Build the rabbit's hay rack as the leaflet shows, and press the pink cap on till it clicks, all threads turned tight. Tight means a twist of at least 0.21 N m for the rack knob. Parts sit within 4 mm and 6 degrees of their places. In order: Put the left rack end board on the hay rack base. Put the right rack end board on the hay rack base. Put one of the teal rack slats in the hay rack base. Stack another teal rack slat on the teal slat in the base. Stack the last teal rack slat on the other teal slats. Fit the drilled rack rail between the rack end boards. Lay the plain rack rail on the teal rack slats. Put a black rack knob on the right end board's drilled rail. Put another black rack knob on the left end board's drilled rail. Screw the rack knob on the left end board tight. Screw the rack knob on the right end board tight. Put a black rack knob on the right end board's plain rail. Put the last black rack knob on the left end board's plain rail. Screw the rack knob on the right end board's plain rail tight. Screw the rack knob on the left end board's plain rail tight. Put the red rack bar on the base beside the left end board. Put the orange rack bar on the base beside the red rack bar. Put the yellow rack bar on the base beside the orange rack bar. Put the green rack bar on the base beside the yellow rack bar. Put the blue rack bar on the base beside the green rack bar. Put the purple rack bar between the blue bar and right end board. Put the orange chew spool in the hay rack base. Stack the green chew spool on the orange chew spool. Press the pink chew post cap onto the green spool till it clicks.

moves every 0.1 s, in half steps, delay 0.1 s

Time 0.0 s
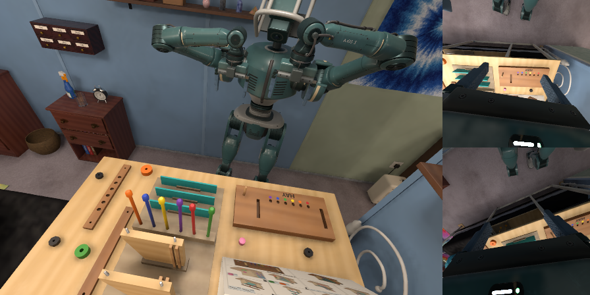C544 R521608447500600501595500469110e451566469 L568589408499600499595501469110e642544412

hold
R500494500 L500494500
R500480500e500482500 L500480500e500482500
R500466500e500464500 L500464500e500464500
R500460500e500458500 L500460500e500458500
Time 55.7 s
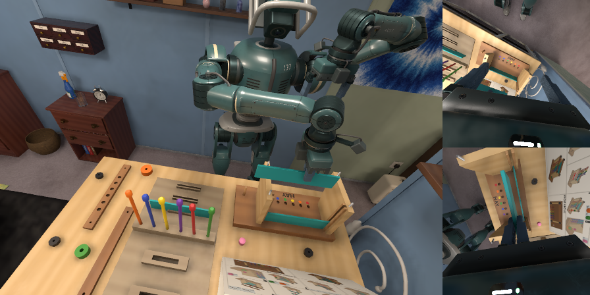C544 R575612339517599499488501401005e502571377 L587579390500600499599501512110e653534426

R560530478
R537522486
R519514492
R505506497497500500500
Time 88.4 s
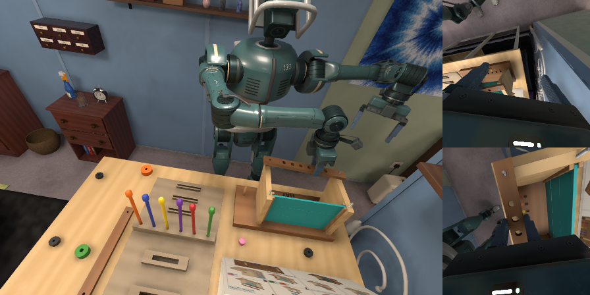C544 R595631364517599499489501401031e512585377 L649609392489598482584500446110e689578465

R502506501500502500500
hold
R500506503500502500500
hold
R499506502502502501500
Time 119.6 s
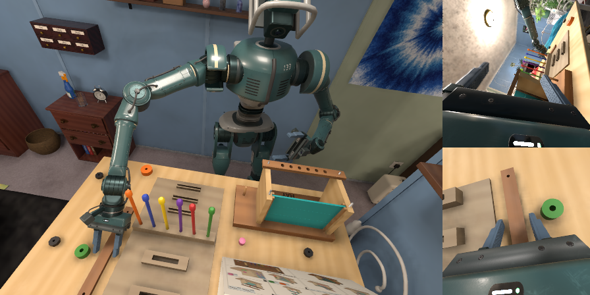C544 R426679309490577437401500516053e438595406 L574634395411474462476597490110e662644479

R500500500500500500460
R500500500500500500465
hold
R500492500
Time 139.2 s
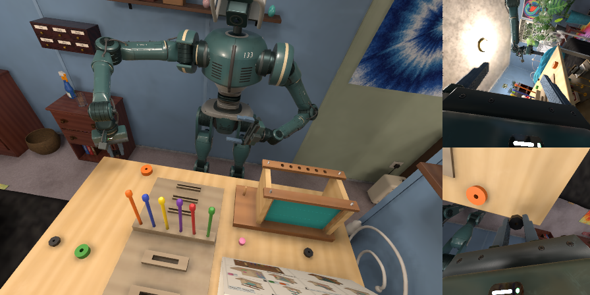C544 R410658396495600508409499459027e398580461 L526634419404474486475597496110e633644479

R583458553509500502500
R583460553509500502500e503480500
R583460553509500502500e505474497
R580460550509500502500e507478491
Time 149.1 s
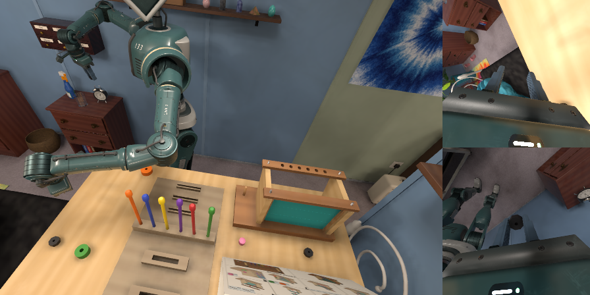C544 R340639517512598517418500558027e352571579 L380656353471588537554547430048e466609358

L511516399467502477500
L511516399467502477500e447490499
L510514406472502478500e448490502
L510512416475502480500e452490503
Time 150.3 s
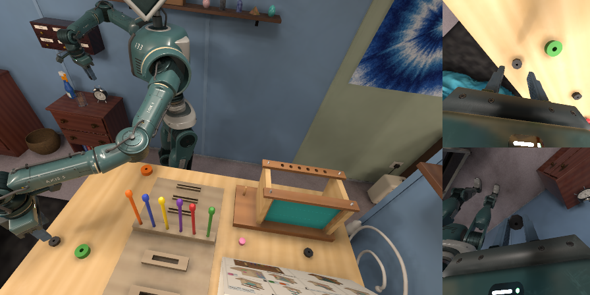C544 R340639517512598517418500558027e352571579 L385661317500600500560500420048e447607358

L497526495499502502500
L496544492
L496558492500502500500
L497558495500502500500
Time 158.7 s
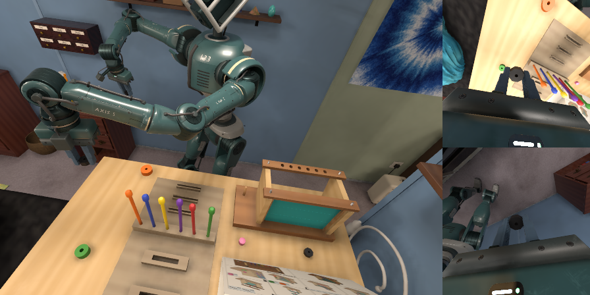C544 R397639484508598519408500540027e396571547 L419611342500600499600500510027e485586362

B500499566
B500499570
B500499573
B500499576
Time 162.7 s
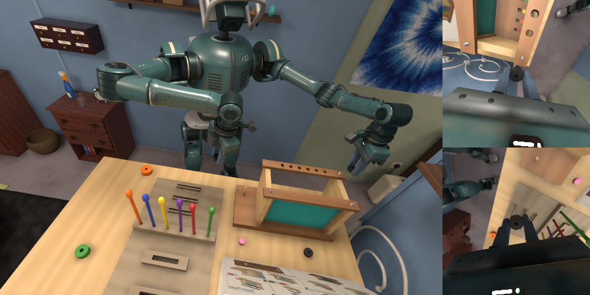C544 R511626367491599509552512415027e440567374 L624623360501600497511503599027e619594432

R572480496500426490500 L493506515e508500509
R575482495500426490500 Le505496504
R576486496500426490500 L500500500
R579490496499426492500
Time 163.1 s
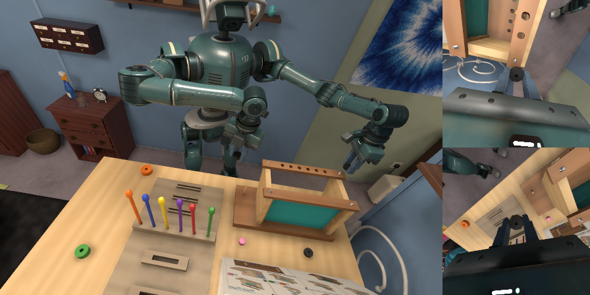C544 R527621367494600506590508457027e454567372 L623624363500600500511500599027e620594433

R584494497498426493500e576500504
R588498498496426492500e578500508
R588506498496430492500
R580512499497440495500
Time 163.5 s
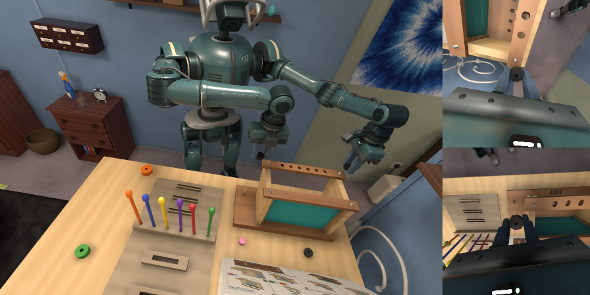C544 R544620366497600503600502505027e470568372 L623624362500600500511500599027e620594433

R558514500497458498500
R536510500497474498500
R516504500
hold
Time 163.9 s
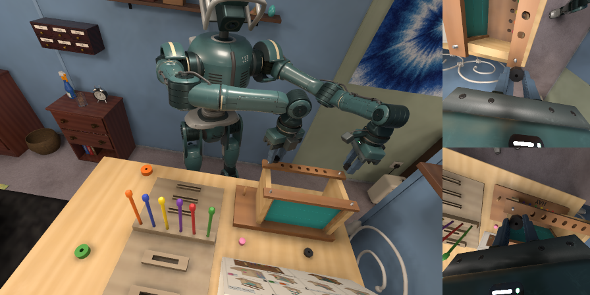C544 R557623366499600501592500539027e483570375 L623624362500600500511500599027e620594433

hold
hold
R500500500
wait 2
R495502506
R489506514503500500500
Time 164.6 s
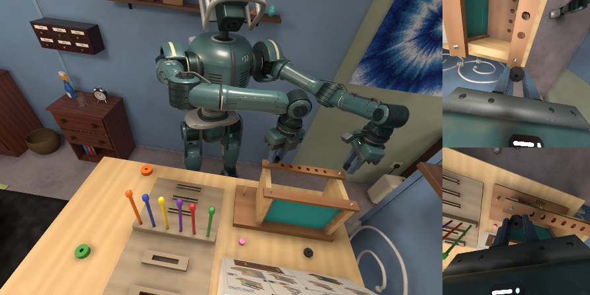C544 R558623366500600500592500539027e483570375 L623624362500600500511500599027e620594433

R485508519504500501500
R485510519
R490514513
R498516503
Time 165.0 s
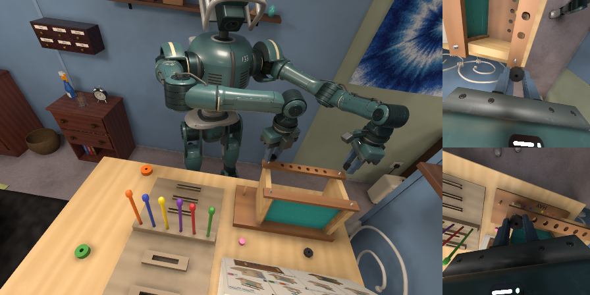C544 R555625370500600502592500539027e480571374 L623624362500600500511500599027e620594433

R500514500
R500512500
hold
hold
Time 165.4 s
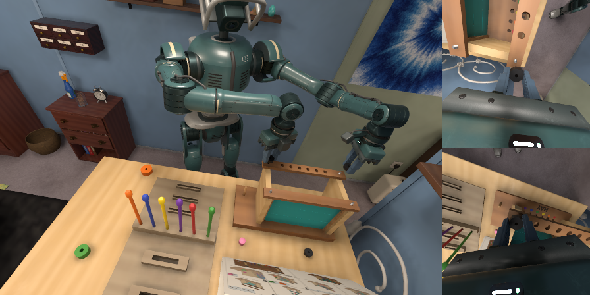C544 R555627370499600502592500539027e480572373 L623624362500600500511500599027e620594433

hold
R498498499
R498490499
hold
R501500498
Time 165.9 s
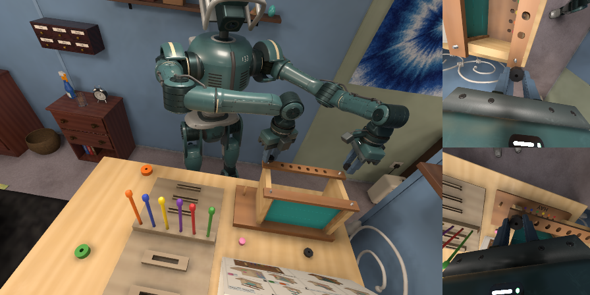C544 R554626370499600502592500539027e480572374 L623624362500600500511500599027e620594433

R501508498
R500512500
R498508499
hold
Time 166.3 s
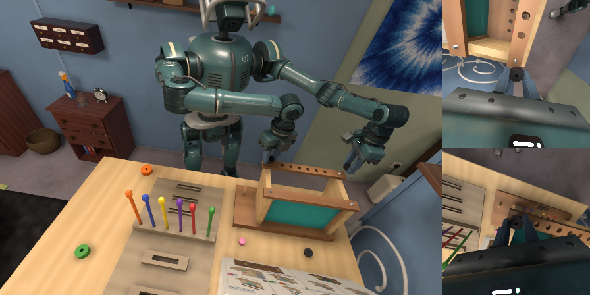C544 R554628370499600502592500539027e480573373 L623624362500600500511500599027e620594433

R500500500
hold
L498500499
L491500498
L484502498
L478506496e498498499
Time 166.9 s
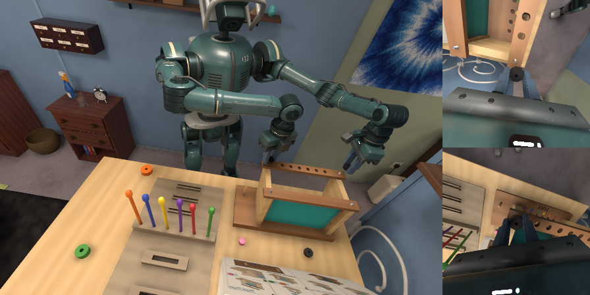C544 R554628370499600502592500539027e480573373 L622624362500600500511500599027e620594433

L478508496e502492501
L487510497
L496512499
L500514500
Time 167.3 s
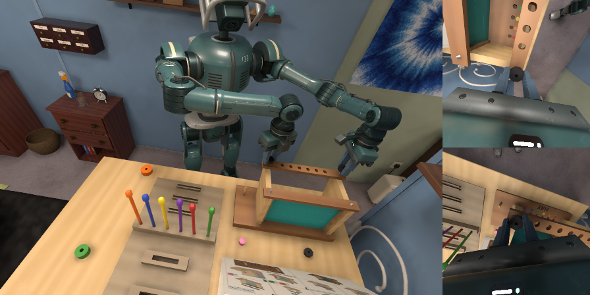C544 R554628370499600502592500539027e480573373 L618625361500600500511500599027e620593433

L500512500
hold
hold
hold
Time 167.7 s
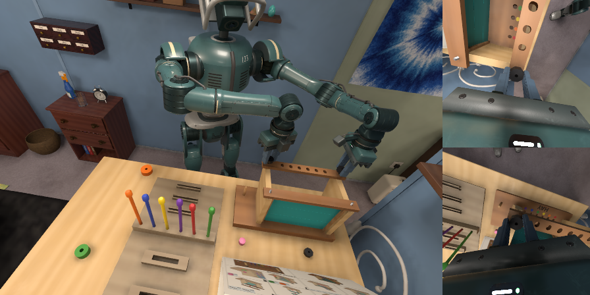C544 R554628370500600502592500539027e480573373 L618627361500600499511500599027e620594433

L500502500
L500494500
L503494500
L503500500
L503508500
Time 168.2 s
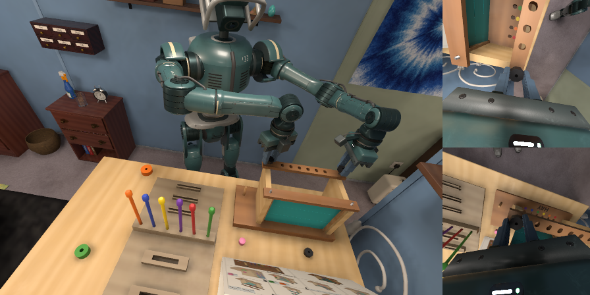C544 R554628370499600502592500539027e480573373 L618626361500600500511500599027e620594433

L500512500
L500508500
L500502500
hold
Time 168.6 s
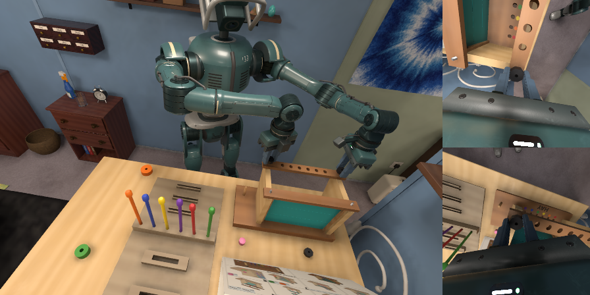C544 R554628370499600502592500539027e480573373 L618628361500600500511500599027e620595433

hold
R500502500500524500500 L500502500500524500500
R500504500502550501500 L500502500500550500500
R500502500502574501500 L500502500500574500500
R503500500500594500500 L500500500501594498500
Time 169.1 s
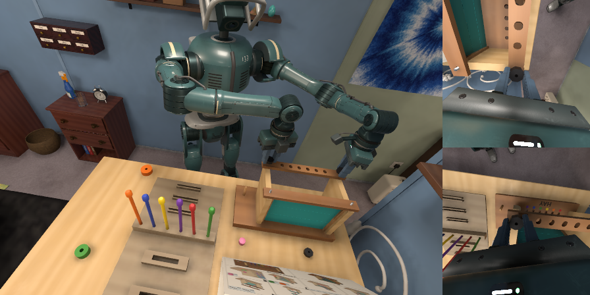C544 R554629370499600503598500522027e480573373 L618628361500600500529500596027e620595433

R501500498498604499500 L500502500501602498500
R501500498500606500500e498482503 L500502500500606500500
R501500498502606501500 L500502500500608500500
R501500498500606500500 L501502498501606498500e503486502
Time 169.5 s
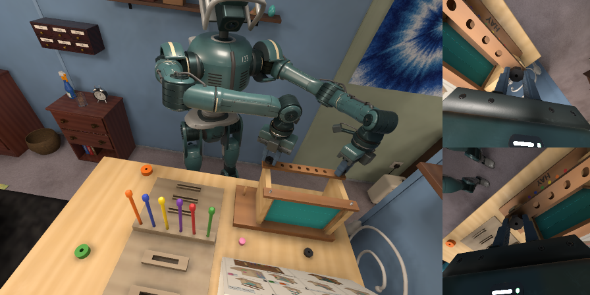C544 R555629370501600502580501440027e479570374 L618628361500600499592500540027e621594434

R501500498500606500500 L501502498501606498500
R500500497500608500500 L502502501500606500500
R500500497499608502500 L502502501500608500500
R500500497500606503500 L500502500500606500500
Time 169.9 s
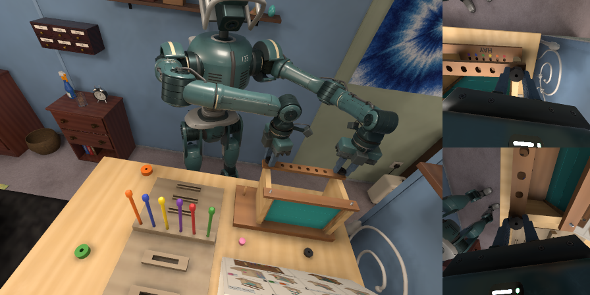C544 R555629369501600501511501401027e479567374 L618628361500600499592500461027e621591434

R500500497502606501500 L500502500501606498500
R500500497500604500500 L501502498501606498500
R498500499500606500500 L501502498500606500500e502492501
R498502499499606502500 L500502500500606500500
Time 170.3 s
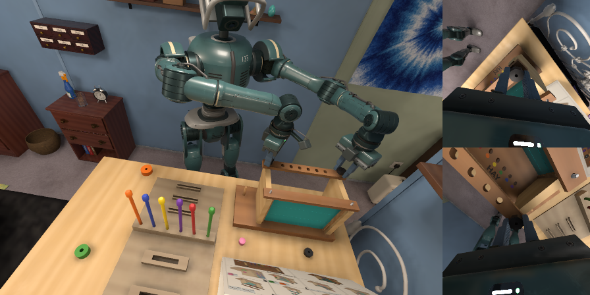C544 R555629369501600501436501423027e480565375 L618628361500600500535500406027e621591434

R498500499499608502500e507476511 L500502500500608500500
R498500499499606502500 L501502498500606500500
R498500499500608503500 L501502498500606500500
R498500499502608501500 L501502498500606500500e502492501
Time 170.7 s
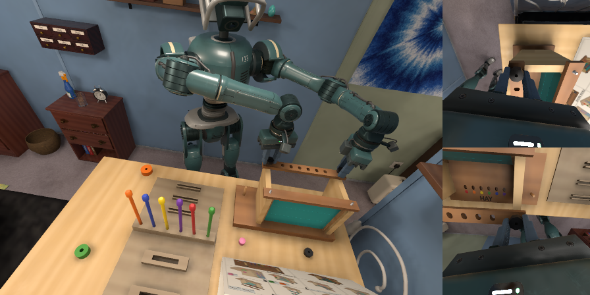C544 R554629369500600500400500495027e481561377 L618628362500600500456500410027e622590434

R498500499500606500500 L501502498500606500500
R497500500499606502500 L501502498500604500500
R497500500500604503500 L501502498500582500500
R497500500502604501500 L501502498500560500500
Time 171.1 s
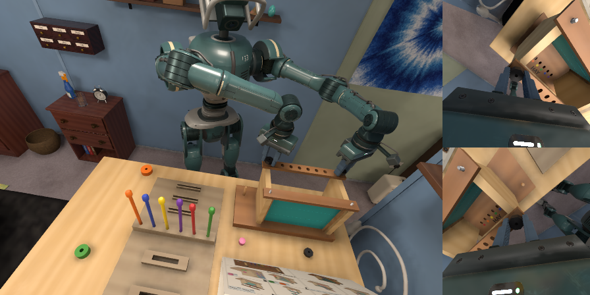C544 R554629369499600500428499569027e482557379 L618628362500600500406500467027e622588435

R499498502502584501500 L501502498500532500500
R499498502502560501500
R500500500502532501500
hold
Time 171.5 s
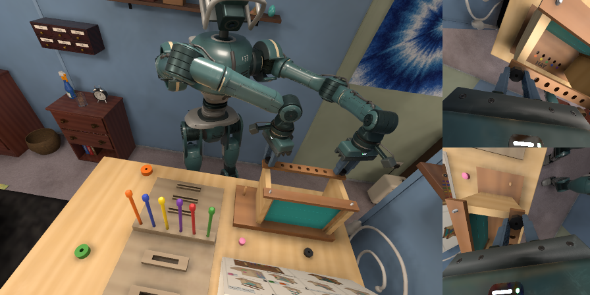C544 R554629369499600501476498597027e483554380 L618628362500600500401500487027e622588435

hold
R497500500500500500514 L500502497500500500514
hold
hold
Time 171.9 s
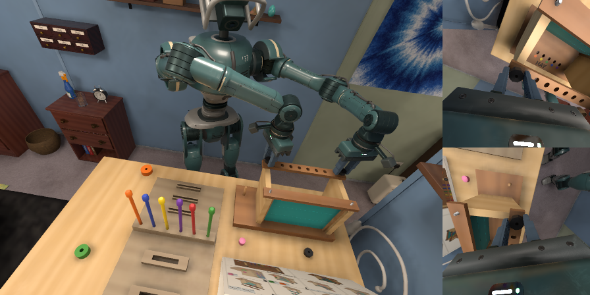C544 R554629369499600501478498597034e483554381 L618628361500600500401500488035e622588435

hold
R502500501500496500500 L499498502500496500500
R502500501500476500500 L500498500500476500500
R501500498500452500500 L500498500500450500500e502494501
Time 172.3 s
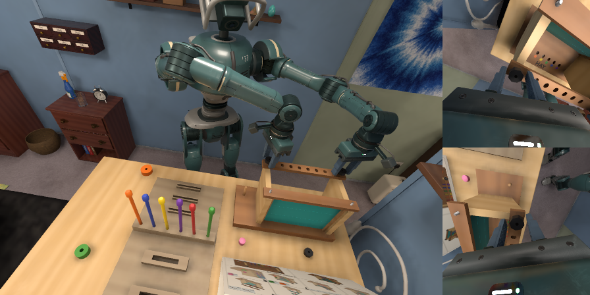C544 R554629369499600501477498597041e483554381 L618628361500600500401500486041e622588434

R500500497500424500500 L500498500500422500500
R501500498500402500500e495512493 L500498500500402500500
R501500498500390500500 L500500500500392500500
R501500498498390499500 L500500500500390500500
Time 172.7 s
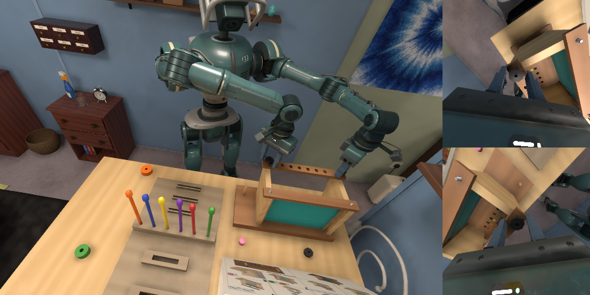C544 R554629369498600501422498563041e483556379 L618628361500600500430500429041e622588435

R501500498498390499500 L500500500500388500500
R500500500500390500500 L500500500498390499500
R500500500500390500500 L500500500500390500500
R502500501500390500500 L500500500500390500500e500500500
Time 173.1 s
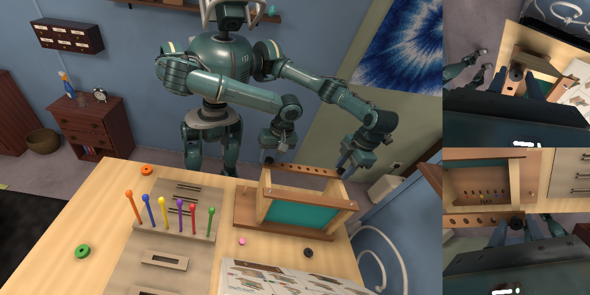C544 R554629369499600500401499483041e481561377 L618628361500600499507499400041e622590435

R503500500501390498500 L498500499500390500500
R501500498501390498500 L500500500500390500500
R502500501498390499500e497510495 L500500500500392500500
R502500501498388499500 L500500500500390500500
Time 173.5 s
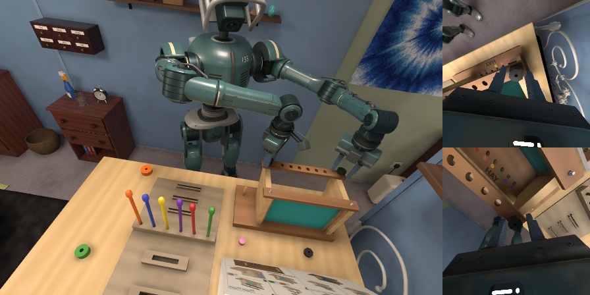C544 R555629369501600500447501415041e480565375 L618628361500600500579500439041e622591434

R500500503500390500500 L500500500500388500500
R500500500500392500500 L500502500500390500500
R500502500501390498500 L500500500500390500500e498504499
R499500502501390498500 L500500500500390500500
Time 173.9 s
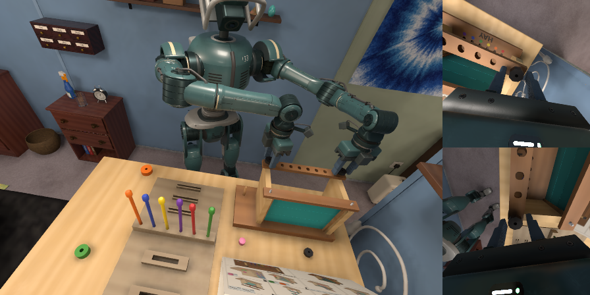C544 R555629369501600501518501402041e480568374 L618628361501600500600499509041e621592434

R499500502500390500500 L500498500498390499500
R500500503498390499500 L500500500498390499500
R500500503498388499500 L502500501499388502500e500504500
R499500502500390500500 L502502501500390500500
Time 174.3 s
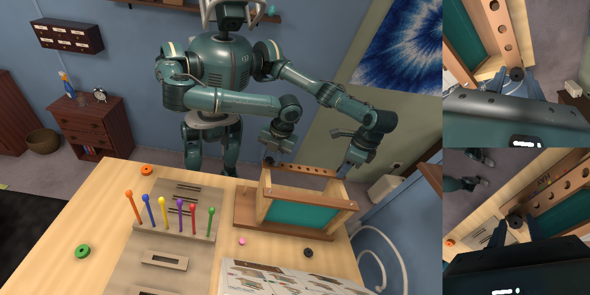C544 R555629370501600502586500449041e479571374 L618628361501600500559500580041e620594433

R498500499500390500500 L500500500500390500500
R498500499501390498500e503504500 L498500499500390500500
R499502502500390500500 L500500500500390500500
R499500502500392500500 L500500500500392500500
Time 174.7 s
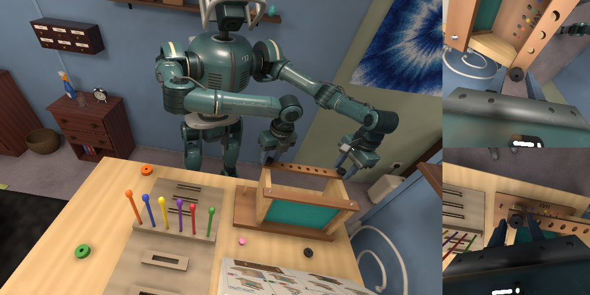C544 R554629370500600503596499530041e480573373 L618628361501600500480500598041e619595433

R500500500500412500500 L500500500498412499500e500504503
R498500499500438500500 L500500500498438499500
R500500500500466500500 L500498500500468500500
R500500500 L500500500500490500500
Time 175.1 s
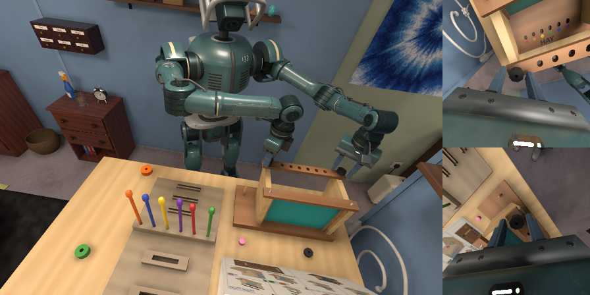C544 R554629370498600502554499584041e480575373 L618628361501600500422500562041e619597432

hold
L500500500
R500500500500500500460 L500500500500500500460
hold
hold
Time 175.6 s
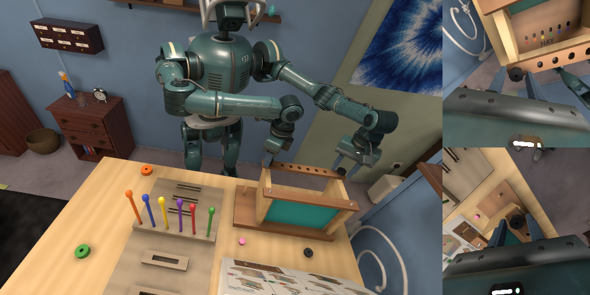C544 R554629370498600502553499585040e480575373 L618628361501600500421501561037e619597432

hold
hold
hold
R500500500500504500500 L500500500500504500500
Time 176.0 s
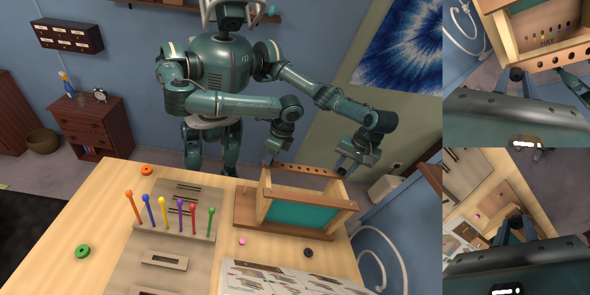C544 R554629370498600502553499585027e480575373 L618628361501600500421500561027e619597432

R500500500500524500500 L500500500500524500500
R500500500500548500500 L500500500500548500500
R500500500500578500500 L500500500500578500500
R501500498500600500500 L500500500502600501500
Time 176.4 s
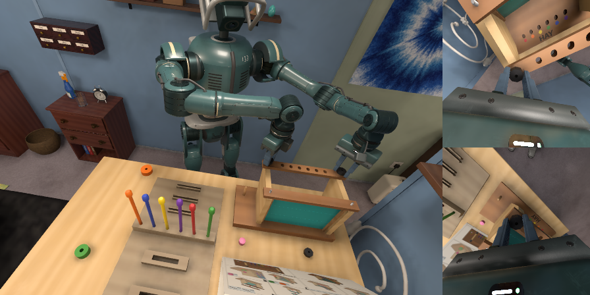C544 R554629370499600503573499568027e480574373 L618628361501600500439501580027e619597433

R501500498500608500500 L500500500502608501500
R501500498500610500500e499484502 L500500500500610500500
R501500498499612502500 L500500500500610500500
R501500498500610503500 L500500500503610500500
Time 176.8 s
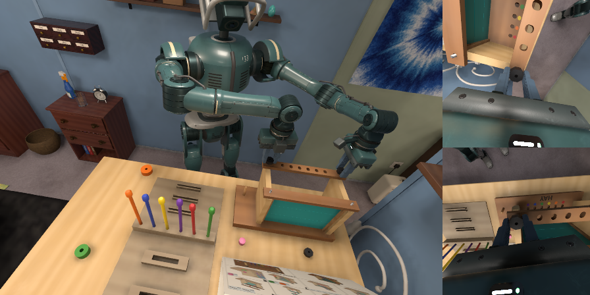C544 R555629370501600503600500492027e479572373 L618628361501600499517501599027e620595433

R501500498502610501500 L500500500503610500500e503484500
R500500497500610500500 L500500500501608498500
R500500497500612503500 L500500500501612498500
R500500497500612503500 L501500498501612498500
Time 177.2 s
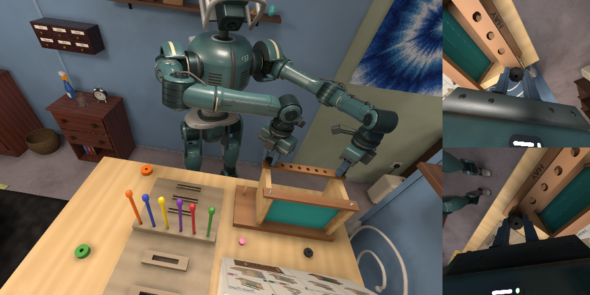C544 R555629370502600502561500420027e479570374 L618628361500600499585500553027e621593434

R498500499502612501500 L501500498501612498500
R498502499500610500500e501480506 L501500498501610498500
R498500499502610501500 L500500500501610498500
R500500497502612501500 L500500500500610497500e504486501
